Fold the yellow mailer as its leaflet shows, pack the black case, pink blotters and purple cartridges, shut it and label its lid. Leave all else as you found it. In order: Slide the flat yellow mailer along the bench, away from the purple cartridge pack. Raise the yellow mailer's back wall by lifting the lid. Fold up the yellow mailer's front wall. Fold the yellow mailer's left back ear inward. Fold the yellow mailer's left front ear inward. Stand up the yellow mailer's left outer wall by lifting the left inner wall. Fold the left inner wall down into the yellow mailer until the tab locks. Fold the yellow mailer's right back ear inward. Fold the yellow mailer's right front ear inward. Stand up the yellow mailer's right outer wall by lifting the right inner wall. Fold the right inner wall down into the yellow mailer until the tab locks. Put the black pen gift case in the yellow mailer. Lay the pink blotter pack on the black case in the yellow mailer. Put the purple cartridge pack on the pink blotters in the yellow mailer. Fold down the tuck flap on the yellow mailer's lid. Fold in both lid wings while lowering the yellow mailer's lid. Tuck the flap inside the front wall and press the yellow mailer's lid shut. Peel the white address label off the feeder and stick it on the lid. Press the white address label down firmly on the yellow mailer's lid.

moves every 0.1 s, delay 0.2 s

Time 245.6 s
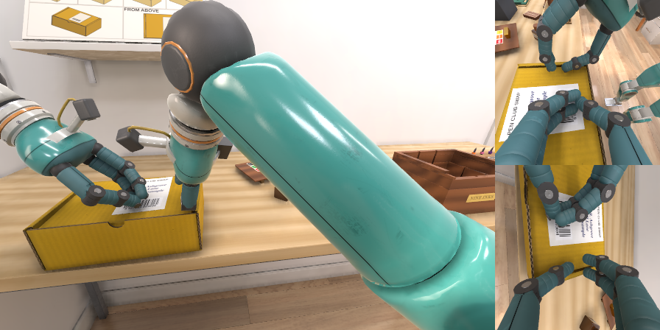C522 R473539327467577555484438577012t500486644i512515646m488516647e547537266 L457540317571570504506500400000t500505645i512497646m488496644e398518246 E490522

Rt500471506 L502505516
L497505519
L495505522
L495506526
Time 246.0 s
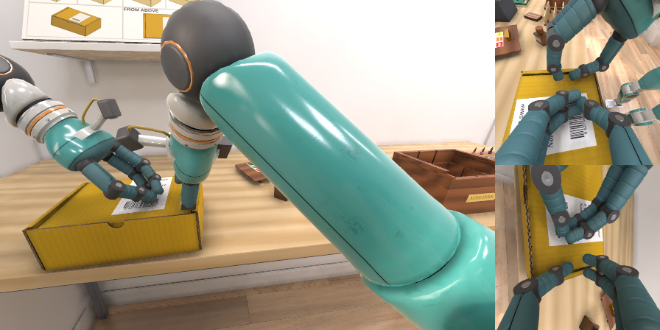C522 R473539327467577555484438577013t500485644i512515646m488516647e547536266 L459541323572570503505499400000t500506645i512497646m488499643e401516251 E490522

L494506529t500498499
Rt500472506 L493506532
L493506532
L495506522m500493504
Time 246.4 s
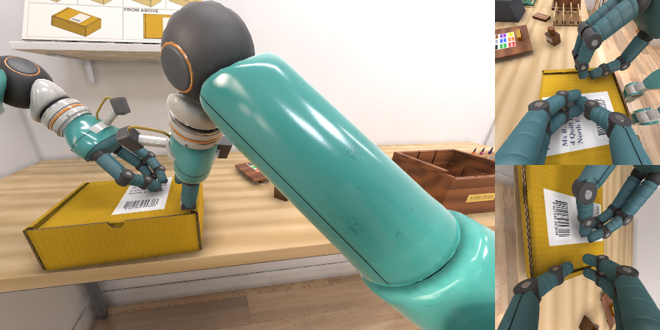C522 R473539327467577555484438577013t500485644i512515646m488516647e547537266 L457541334572570503505499400000t500507645i512497646m488501642e407510260 E490522

Li500501500m500492504
hold
Lt500498499
R500512500t500468505i500504500m500504500 L498504503m500491504
R500502500t500458502i500513500m500512500 L498494503t500505500i500494501m500485505
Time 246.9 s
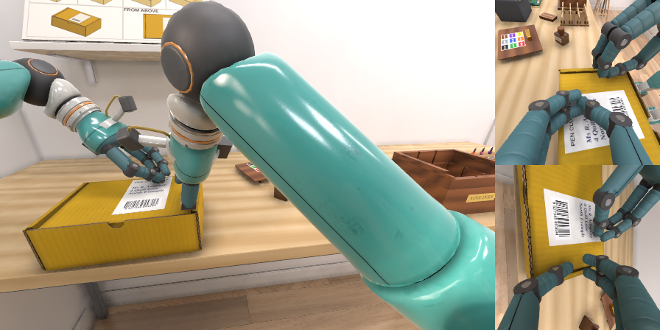C522 R473539327467577555484438577013t500485644i512515646m488516647e547537266 L456541339572570503505499400000t500507645i512498646m488502641e410506264 E490522

R500491500t500465504i500504500m500504500 L498482502i500495501m500488505
R501485499t500460500i500509500m500509499 L497475500t500515500i500487500m500483503
R503484498t500461496i500513500m500514500 L494477497t500521500i500479500m500480501
R506482498t500464491i500520500m500520500 L489480495t500525500i500479500m500475500
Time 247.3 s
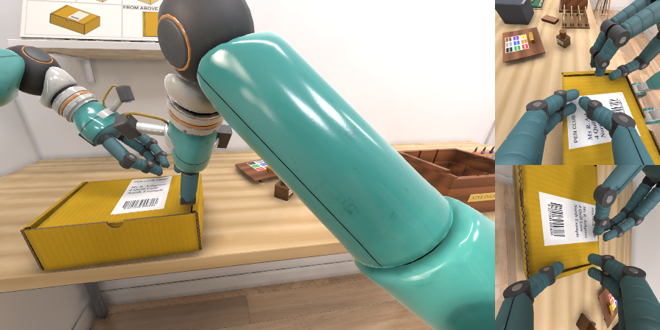C522 R473534327468578554483439578046t500460647i512523646m488523647e545534268 L455534339571570503506499400006t500513645i512492647m488489646e409503264 E490522

R508481500t500488496 L483483494t500525500i500476501m500475500
R511483501t500515502 L476485492i500479500m500482500
R513485500t500524504 L471487489
R516486500t500520503 L466489487t500503500
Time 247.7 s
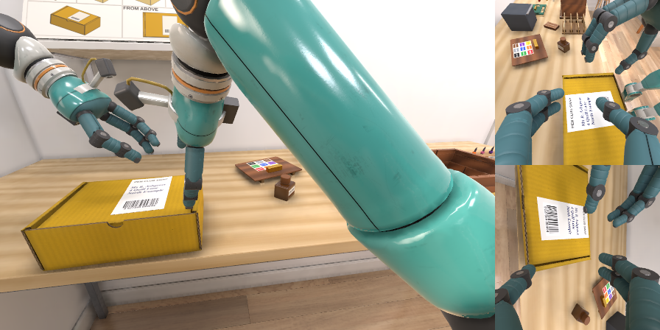C522 R477526327468578554483439578089t500435642i512542647m488541647e545532271 L448525337571570503506499400061t500542646i512466647m488461647e404501262 E490522

R519488500t500511501 L462492486
R522490501 L457495484
R521493501 L457497484t500499500
R514497501 L471499490
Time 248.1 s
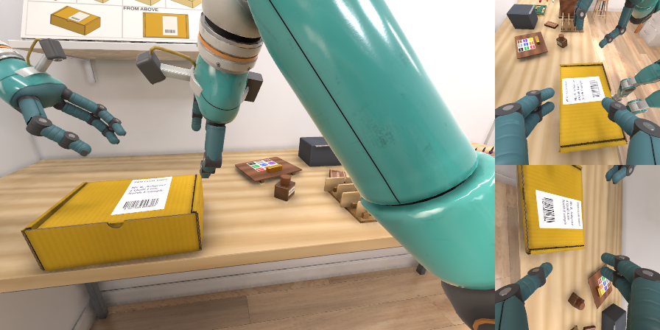C522 R485520327468578554483439578070t500455645i512543646m488542647e548531273 L432521331571570503506499400070t500545645i512458647m488457647e395499257 E490522

hold
R501502500 L500502500
hold
hold
